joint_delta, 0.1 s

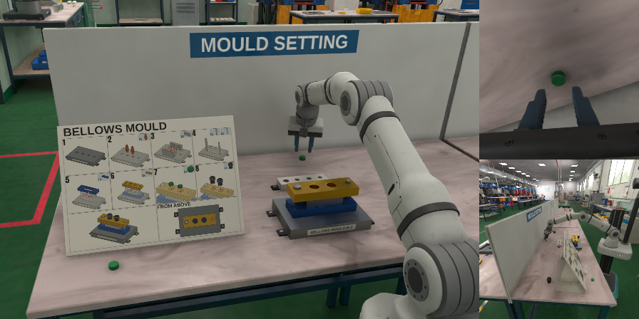R joints 67 58 52 -8 51 23, 349 -739 44, 3 -34 -94, 100 8 0, 34. Torso joints 436. Base. Camera 279 595 622, 19 -88 -43, -97 -22 2

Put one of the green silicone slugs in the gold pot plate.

R500508507498483500500 B500500500
